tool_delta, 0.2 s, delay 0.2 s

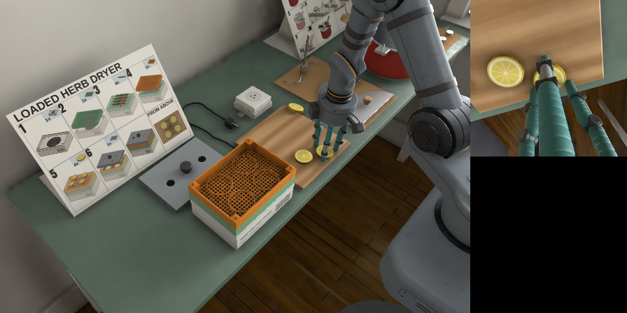R 260 858 799, -1 100 0, 30 0 95, 51. Base. Camera 888, 0 74 67, 100 0 0

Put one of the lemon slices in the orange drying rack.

R502496476500500500499 B500500500
